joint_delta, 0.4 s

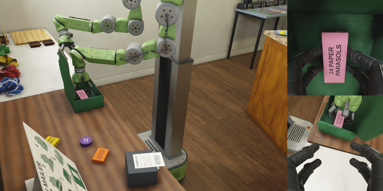R joints 30 -9 89 17 101 -152 24, 475 -261 165, 0 64 -77, 94 27 22, 59, tips 18 -38 147, 18 38 147, -18 38 146, -18 -37 147. L joints -32 -3 63 33 37 -113 69, 474 -47 20, 0 0 -100, -100 0 0, 39, tips 18 26 147, 18 -29 146, -18 -28 146, -18 27 146. Torso joints 729. Base. Camera 798 1304 800, -41 -76 -50, -89 46 3

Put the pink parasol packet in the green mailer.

R500500500500500500500501t500500500i500500500m500500500r500500500 L501498501501500499499503t500502500i500498500m500498500r500502500 B500500500
